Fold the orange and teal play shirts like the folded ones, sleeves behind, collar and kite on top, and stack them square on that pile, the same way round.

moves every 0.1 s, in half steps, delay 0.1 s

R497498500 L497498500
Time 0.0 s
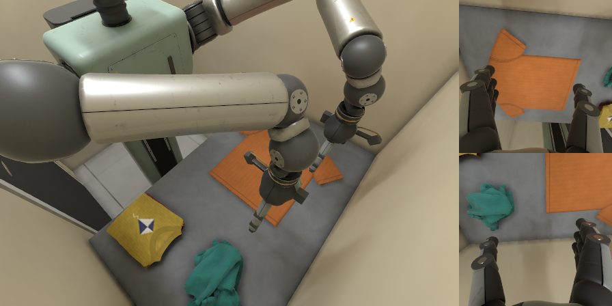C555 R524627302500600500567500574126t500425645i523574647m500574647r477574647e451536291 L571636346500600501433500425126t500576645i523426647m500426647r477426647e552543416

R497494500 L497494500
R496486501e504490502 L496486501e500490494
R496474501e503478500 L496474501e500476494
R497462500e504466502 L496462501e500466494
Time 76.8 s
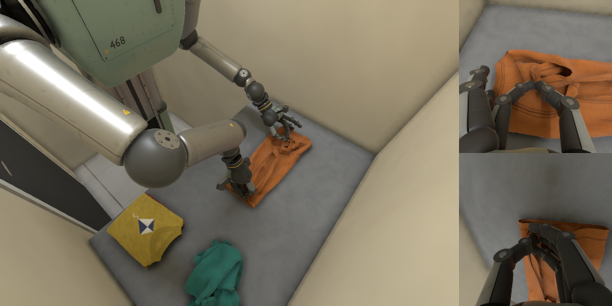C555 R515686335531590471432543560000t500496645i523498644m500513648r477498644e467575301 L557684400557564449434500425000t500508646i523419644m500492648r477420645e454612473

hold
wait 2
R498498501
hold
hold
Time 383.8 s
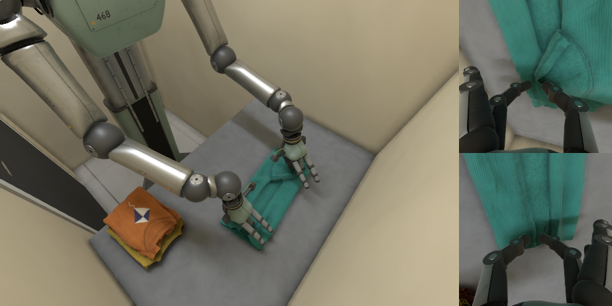C555 R508684308520597489578477442019t500479645i523597634m500517646r477594636e413614343 L558682358521595477455530584022t500522645i523404635m500482647r477405635e492618442

R504498496499498499500t500496500 L503496497
R506496497m500501500 L503496497i500498498
R504498496 L504496496
R504498496 L504496496i500499499
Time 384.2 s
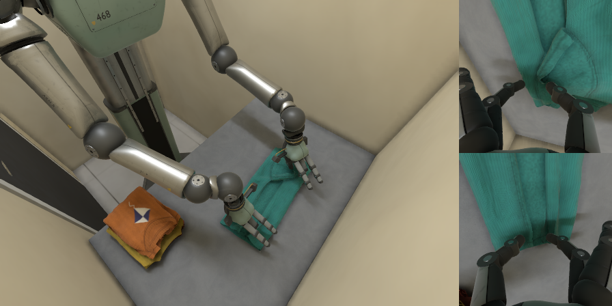C555 R510684307521597489579476443035t500473645i523602629m500526646r477602629e415613342 L559682357521595477455530584035t500527645i523398630m500474647r477399631e493617441

R503498497 L503496497
R501498499
R500498500 L500498500
hold
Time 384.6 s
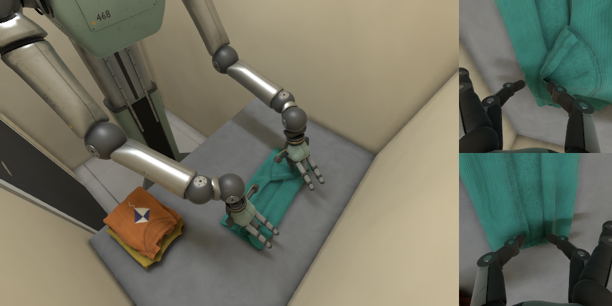C555 R511684306521597489579477443035t500473645i523602629m500526646r477602629e416612342 L560681356521595477455530584035t500527645i523398629m500474647r477399631e494617440

hold
hold
R507488493499500499500 L506490495
R516480488497500497500 L515482489
R518472487497500497500 L518476487499500499500
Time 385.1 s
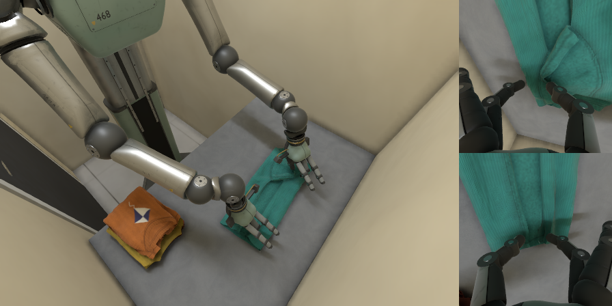C555 R511684306521597488579476443035t500473645i523602629m500526646r477602629e417611341 L561681356521595477455530584035t500527645i523398629m500474647r477399631e495616439

R512470489 L516474488
R505464493497498500500 L509468495
R497460497497494500500 L503464500
R490458498497492500500 L497462503
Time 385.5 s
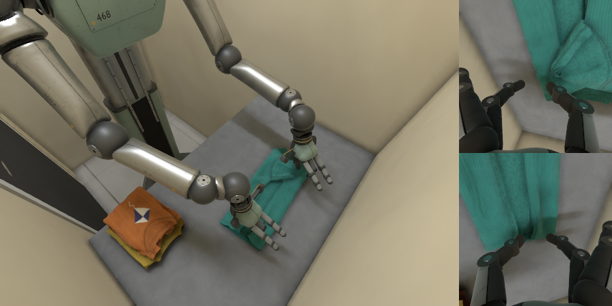C555 R515677303522597487579474444035t500473645i523603629m500526646r477602629e419610340 L565675353521595477455531584035t500527645i523398629m500474647r477399631e497614436

R487456498499492501500 L497460503
R486454496499492501500 L498458504
R485454498499492501500 L498460504
R482456498499492501500 L496460504
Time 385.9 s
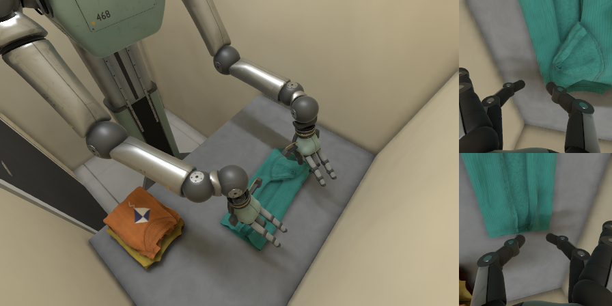C555 R513668302523596487582474449035t500473645i523603629m500526646r477602629e418611342 L565667354521595477455531584035t500527645i523398629m500474647r477399631e496615435

R477456499499494501500 L494460505
R476460500499494501500 L493464507
R476464500 L491468505
R486478499500498500500 L493480504
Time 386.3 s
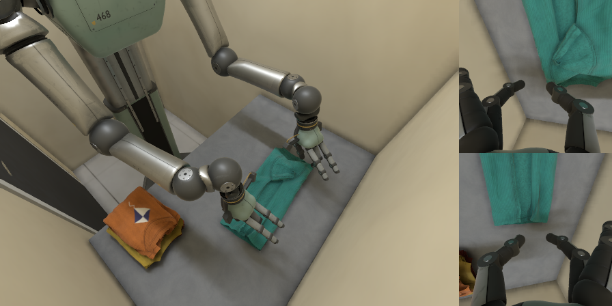C555 R508659302523596487585474454035t500473645i523603629m500526646r477602629e417613346 L564659354521595476455531584035t500527645i523398629m500474647r477399631e493615434

R494494500 L497492503
hold
hold
R486498499497494500500 L488504505500502500500
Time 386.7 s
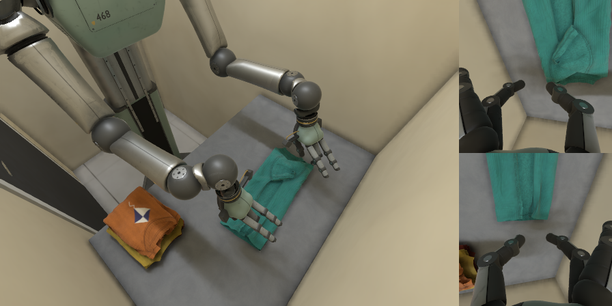C555 R507657302523596487585474455035t500473645i523603629m500526646r477602629e418613347 L564657355521595476455531584035t500527645i523398629m500474647r477399631e493615433

R472500498494488503500 L477510510500506500500
R463500498493486501500 L470516511500508500500
R461500495493486501500 L468518510500510500500
R459502493493484501500e480508499 L468522510500510500500
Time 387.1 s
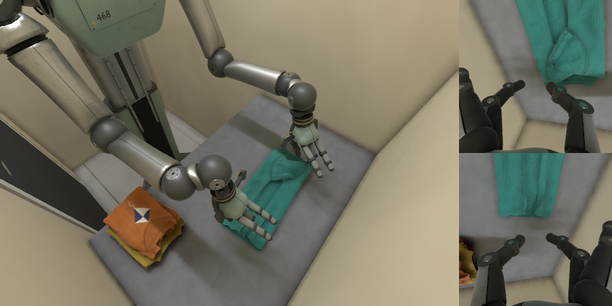C555 R502657301523596485588473462035t500473645i523603629m500526646r477602629e414615349 L560659356520595476458531585035t500527645i523398629m500474647r477399631e490617435

R458502495493482501500e480508499 L471524510500510500500
R455502495491482502500e478510506 L471528510503512500500
R455502495491480502500e477510510 L474528507503512500500
R455502495491480502500 L477530507501512501500
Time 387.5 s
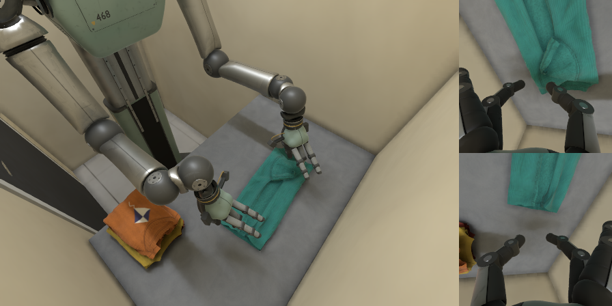C555 R493658299525595483593472475035t500473645i523603629m500526646r477602629e409618350 L554665358518595475465530589035t500527645i523398629m500474647r477399631e486620438

R452502495491480505500 L481530506500512500500
R454502493491480505500 L487532504500512500500
R455500495491482505500 L491532502501510501500
R458502495493482504500e476510516 L494532500501506501500
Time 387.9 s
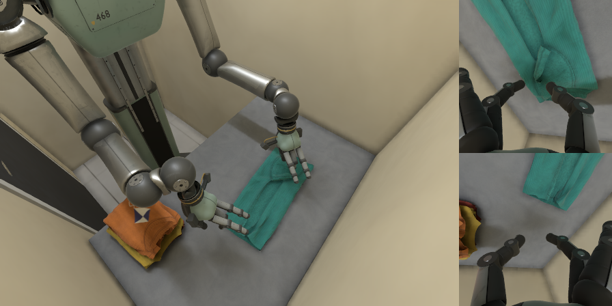C555 R484658298525595480596473492035t500473645i523603629m500526646r477602629e404621353 L550672359516595474473529592035t500527645i523398629m500474647r477399631e485621441

R461502495493482504500e476510519 L496532498
R462500496493484504500e476510516 L496532498e521496511
R463500498493484504500 L499528499
R469500498493486504500 L501526499
